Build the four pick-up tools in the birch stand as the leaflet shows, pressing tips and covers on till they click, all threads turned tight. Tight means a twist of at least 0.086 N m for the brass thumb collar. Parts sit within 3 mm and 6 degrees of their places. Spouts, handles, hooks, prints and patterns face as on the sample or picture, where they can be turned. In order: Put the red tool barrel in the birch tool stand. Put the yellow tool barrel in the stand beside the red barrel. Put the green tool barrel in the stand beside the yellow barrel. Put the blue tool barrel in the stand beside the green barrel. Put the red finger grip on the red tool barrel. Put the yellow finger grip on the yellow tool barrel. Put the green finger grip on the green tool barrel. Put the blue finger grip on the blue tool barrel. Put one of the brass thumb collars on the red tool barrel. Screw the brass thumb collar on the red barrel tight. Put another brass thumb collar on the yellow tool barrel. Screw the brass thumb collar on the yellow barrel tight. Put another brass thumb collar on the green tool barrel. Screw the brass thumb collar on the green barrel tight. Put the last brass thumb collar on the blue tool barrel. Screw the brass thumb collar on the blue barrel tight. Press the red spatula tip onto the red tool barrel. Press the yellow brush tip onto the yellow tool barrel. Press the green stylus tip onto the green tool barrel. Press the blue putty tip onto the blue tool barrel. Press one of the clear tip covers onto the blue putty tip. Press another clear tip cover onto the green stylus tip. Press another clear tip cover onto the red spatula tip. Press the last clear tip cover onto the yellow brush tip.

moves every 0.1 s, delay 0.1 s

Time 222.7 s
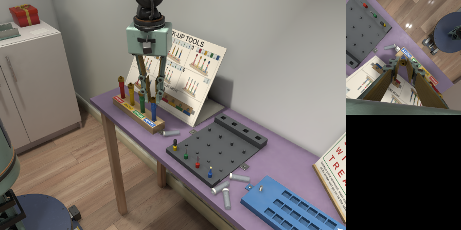C536 R483624448501600500402501519023e428436439

R500501500500542501500
R500501500500542500500
R500501500500542500500
R500500500500537500510
R500500500501522500508
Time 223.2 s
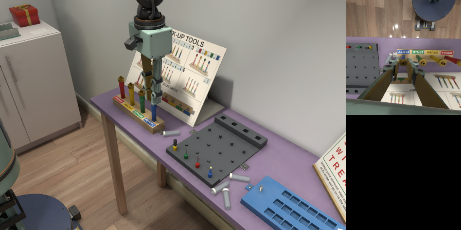C536 R483624448500600499449501586023e428436439

hold
hold
R500500500500494501500
R500500500500479500500
R501500500500465500500
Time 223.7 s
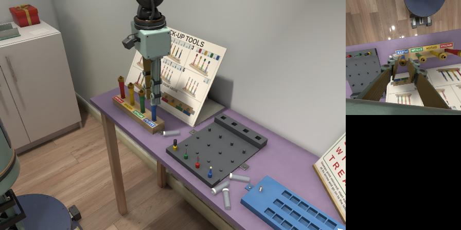C536 R483624448500600500454500589032e428436439

R500500500500459500500
R500500500500458500500
R500500500500458500500
R500500500500458500500
R500500500500458500500
